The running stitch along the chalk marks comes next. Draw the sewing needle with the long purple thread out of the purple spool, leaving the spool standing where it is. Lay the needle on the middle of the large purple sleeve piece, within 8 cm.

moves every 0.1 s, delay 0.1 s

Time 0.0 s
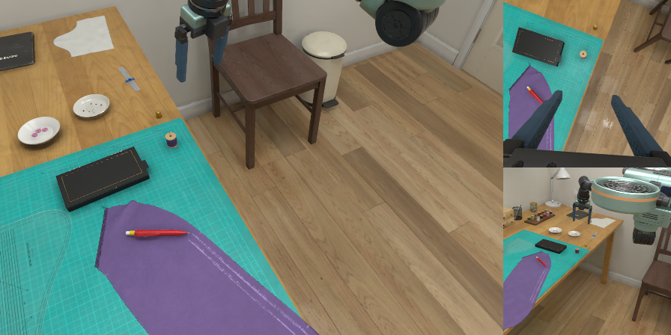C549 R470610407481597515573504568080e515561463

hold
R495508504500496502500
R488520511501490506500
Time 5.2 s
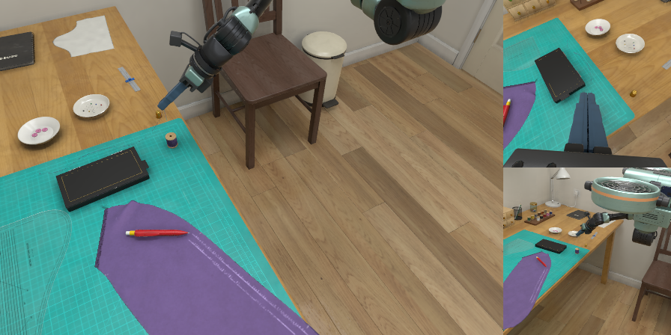C549 R442644421429570493512522597000e529587486

R514460462474516496500
R517471452474516494500e481505485
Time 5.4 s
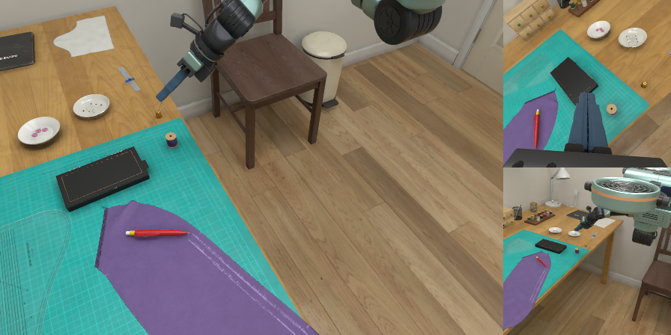C549 R444636417429570490522535591000e530586487

R519482447474516493500e476509480
R520493444474516492500e473515474
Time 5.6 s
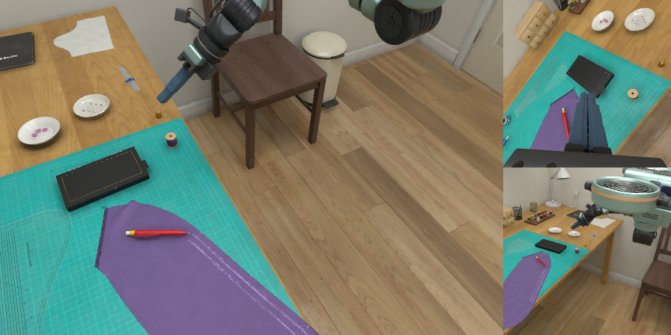C549 R449628404431571483537555575000e526587484

R520502444475516492500
R520509444476516491500
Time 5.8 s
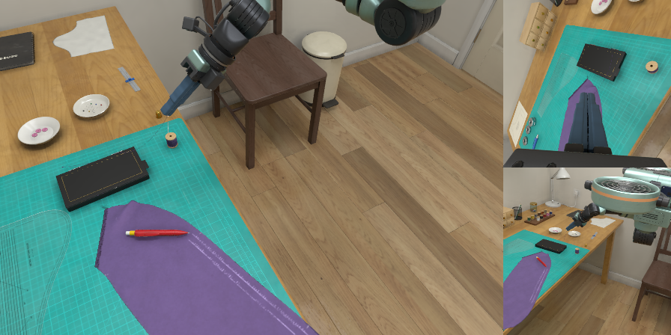C549 R453627391433571477549565558000e520591479

R520514445476516489500
R520519446477517488500
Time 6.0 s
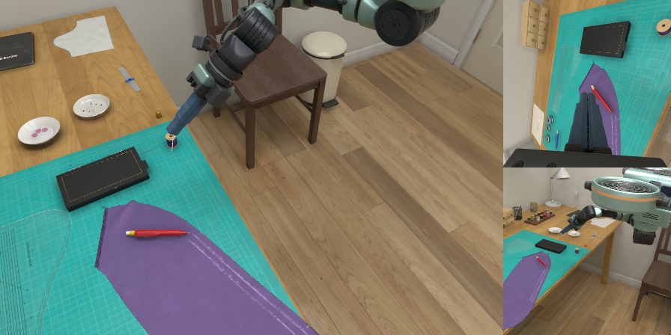C549 R457630379435571472560570539000e514596471

R520522447478517487500e483530460
R519526448479516486500e488529459
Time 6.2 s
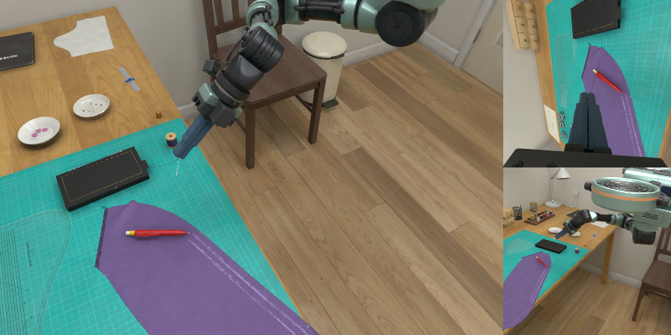C549 R462634367438572468570569519000e509604463

R518529450480516485500
R518531452481517483500
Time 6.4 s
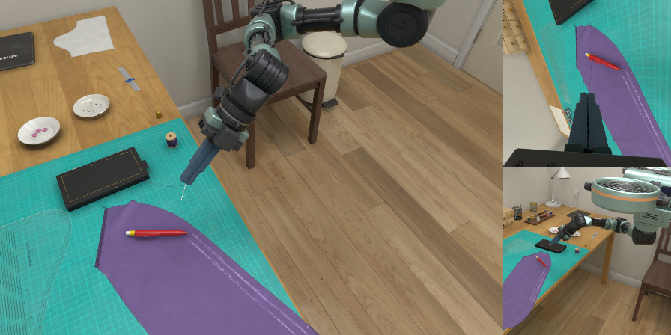C549 R465639358441573465577564504000e506610454

R519533453482517482500
R518536455485517482500
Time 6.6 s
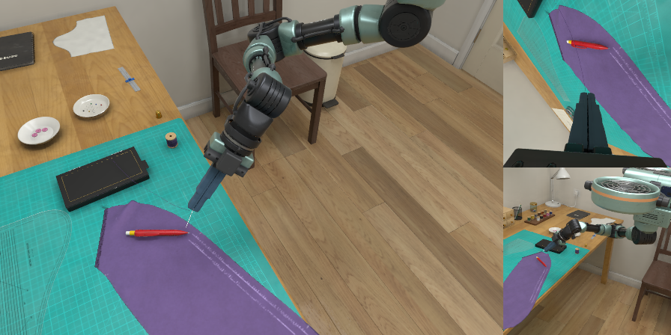C549 R470647345447575461585549480000e506618445

R516538458487518482500e508526463
R515538462489517482500e509521466
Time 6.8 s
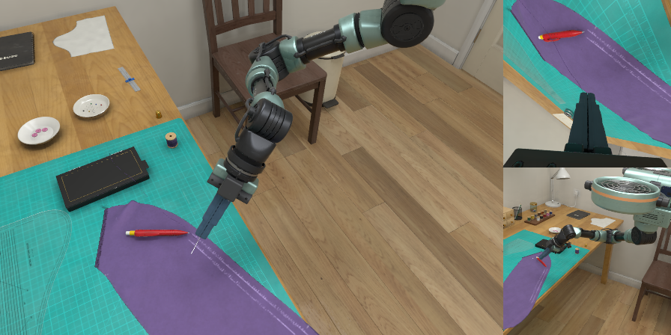C549 R474656335452578460587535464000e507625436

R513536467491516483500
R511533473493515485500
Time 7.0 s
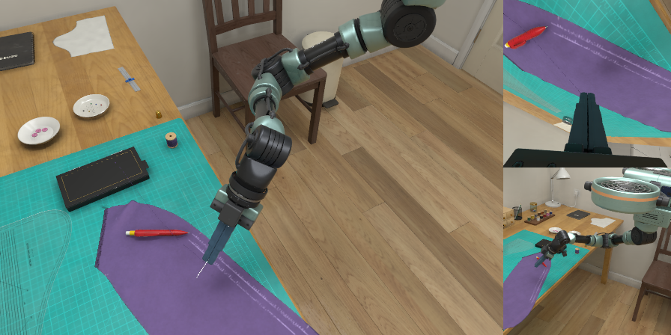C549 R477664327458581460585520451000e509629428

R508530478495513487500
R506525484497509490500
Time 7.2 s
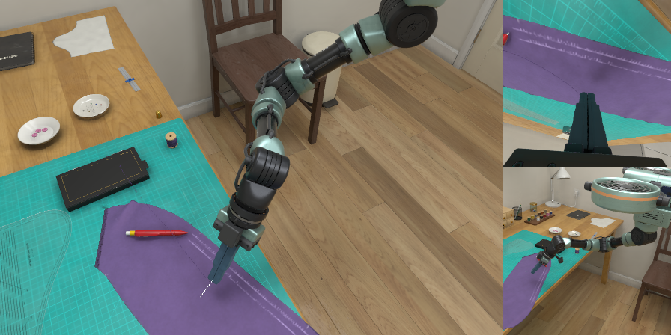C549 R479671322463584460580508441000e512633421

R505521488498505494500
R503516492499503497500
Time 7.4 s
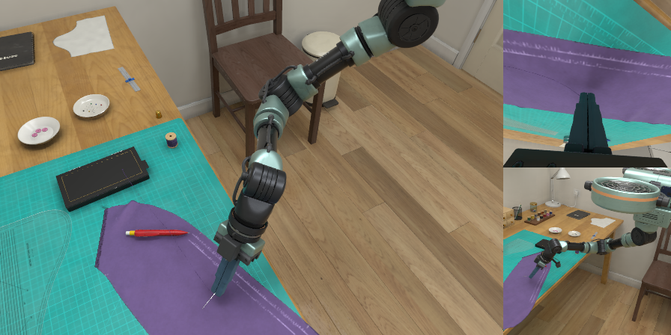C549 R480677318466586461577501436000e513635417

R501511495
hold
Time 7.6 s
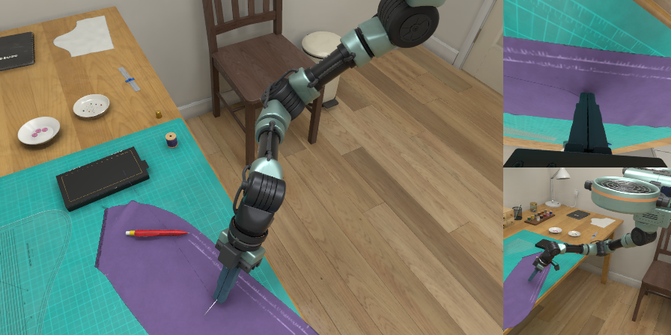C549 R481680317467586461576500435000e515636415

hold
R500500500
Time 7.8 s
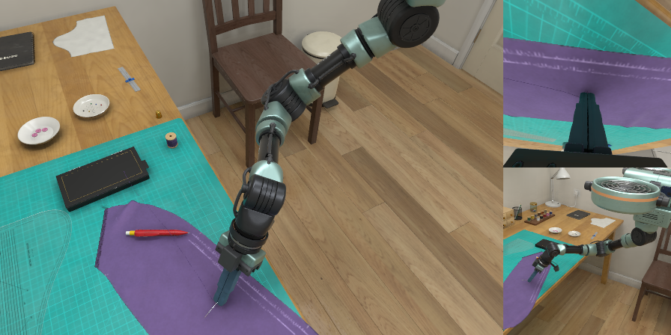C549 R481681316467586461576500435000e515637415

hold
R500500500500500500524
hold
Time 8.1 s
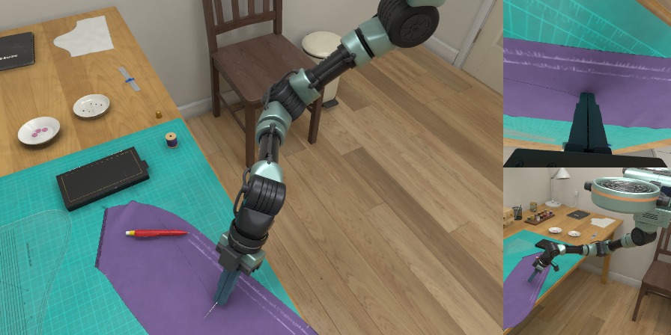C549 R481681316467586461576500435000e515637415

hold
hold
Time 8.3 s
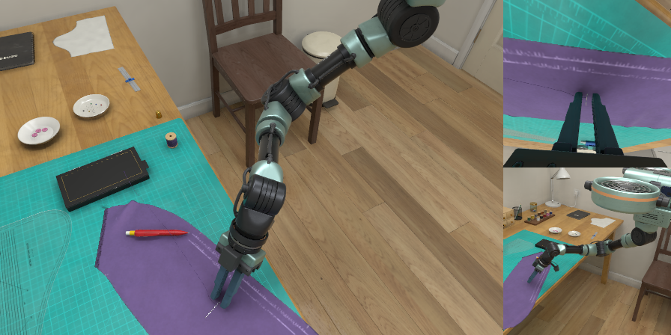C549 R481681316467586461576500435022e515637415

R501499501500500500506
R503491503
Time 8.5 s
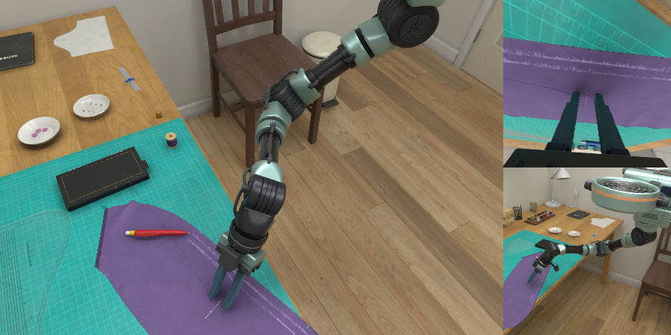C549 R481681316467586461576500435024e515637415

R505482507500500500512e495495506
R511472513e494494511
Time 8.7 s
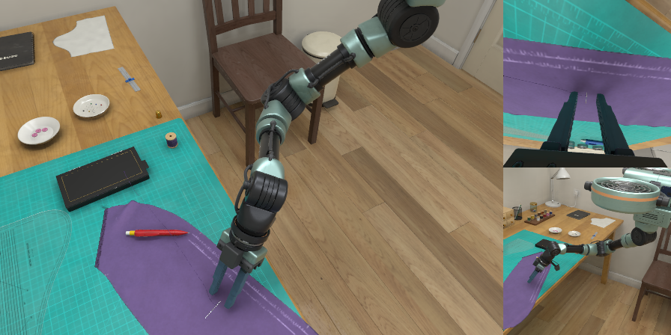C549 R482678317467586461576500435037e515637415

R517466520500500500508e495495514
R519465523
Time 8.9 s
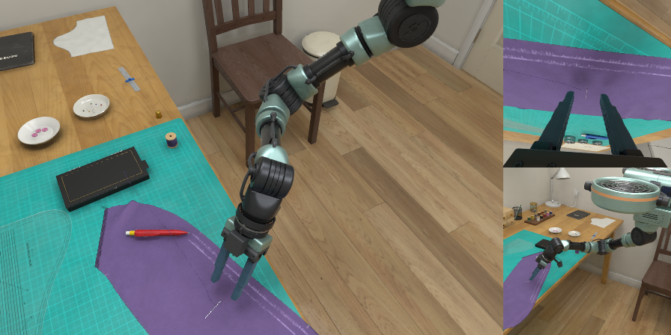C549 R485671321467586461576500435049e514635418

R518470522
R511482514
